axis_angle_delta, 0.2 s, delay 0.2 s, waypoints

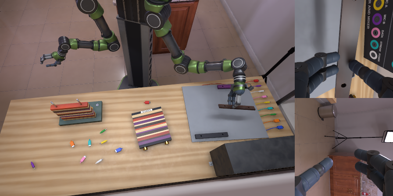R 359 -551 969, 62 -74 -26, 17 -20 97, 34, tips 0 -26 146, 12 25 146, -12 25 146. L 311 780 1033, 52 14 -84, 82 20 54, 14, tips 0 16 143, 12 -15 145, -12 -15 145. Base. Camera 880 432 1923, -45 -15 -88, -32 95 0

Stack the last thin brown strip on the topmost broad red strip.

right position: 0.0 0.0 0.0; gripper: 3.4; thumb: 0.0 0.0 -0.1; index: 0.0 0.0 -0.1; middle: 0.0 0.0 -0.1
left position: 7.9 -3.3 4.0; rotation: 0.31 -0.88 -0.35 12.8; gripper: 0.0; thumb: 0.0 -2.6 -1.4; index: 0.0 1.8 -0.8; middle: 0.0 1.7 -0.7
base: 0.0 0.0 0.0
